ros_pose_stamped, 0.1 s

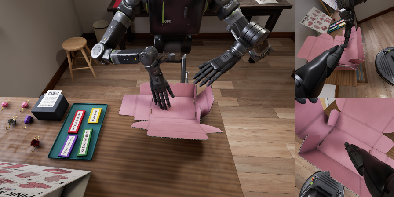R 369 -39 823, -43 32 -84, 90 12 -42, 29, tips 55 104 74, 27 143 97, 4 153 103, -18 144 98, -40 121 88. L 394 174 942, -13 2 -99, -41 91 7, 31, tips 55 -104 75, 27 -146 95, 4 -153 102, -17 -140 103, -40 -122 86. Base. Camera 1008 -70 1454, -67 -8 -74, -7 100 -4
right_pose: {position: {x: 0.3694, y: -0.0390, z: 0.8230}, orientation: {x: -0.664, y: -0.693, z: 0.036, w: 0.278}}
right_gripper: {position: 0.0291}
right_thumb: {thumb_x: 0.0553, thumb_y: 0.1039, thumb_z: 0.0744}
right_index: {index_x: 0.0267, index_y: 0.1435, index_z: 0.0970}
right_middle: {middle_x: 0.0041, middle_y: 0.1526, middle_z: 0.1030}
right_ring: {ring_x: -0.0181, ring_y: 0.1439, ring_z: 0.0982}
right_little: {little_x: -0.0396, little_y: 0.1211, little_z: 0.0876}
left_pose: {position: {x: 0.3938, y: 0.1740, z: 0.9417}, orientation: {x: 0.210, y: -0.976, z: -0.025, w: 0.060}}
left_gripper: {position: 0.0306}
left_thumb: {thumb_x: 0.0553, thumb_y: -0.1037, thumb_z: 0.0745}
left_index: {index_x: 0.0269, index_y: -0.1456, index_z: 0.0946}
left_middle: {middle_x: 0.0044, middle_y: -0.1530, middle_z: 0.1024}
left_ring: {ring_x: -0.0169, ring_y: -0.1404, ring_z: 0.1030}
left_little: {little_x: -0.0398, little_y: -0.1224, little_z: 0.0856}
base: {forward: 0.0000, left: 0.0000, turn_left: 0.000}

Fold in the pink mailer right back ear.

right_pose: {position: {x: 0.3698, y: -0.0370, z: 0.8300}, orientation: {x: -0.671, y: -0.670, z: 0.062, w: 0.311}}
right_gripper: {position: 0.0247}
right_thumb: {thumb_x: 0.0555, thumb_y: 0.1039, thumb_z: 0.0744}
right_index: {index_x: 0.0267, index_y: 0.1435, index_z: 0.0971}
right_middle: {middle_x: -0.0027, middle_y: 0.1432, middle_z: 0.1121}
right_ring: {ring_x: -0.0227, ring_y: 0.1368, ring_z: 0.1051}
right_little: {little_x: -0.0398, little_y: 0.1229, little_z: 0.0843}
left_pose: {position: {x: 0.3835, y: 0.1321, z: 0.9522}, orientation: {x: 0.347, y: -0.927, z: -0.048, w: 0.136}}
left_gripper: {position: 0.0303}
left_index: {index_x: 0.0268, index_y: -0.1437, index_z: 0.0965}
left_middle: {middle_x: 0.0044, middle_y: -0.1529, middle_z: 0.1024}
left_ring: {ring_x: -0.0172, ring_y: -0.1447, ring_z: 0.0976}
left_little: {little_x: -0.0399, little_y: -0.1229, little_z: 0.0851}
base: {forward: 0.0000, left: -0.0002, turn_left: 0.000}
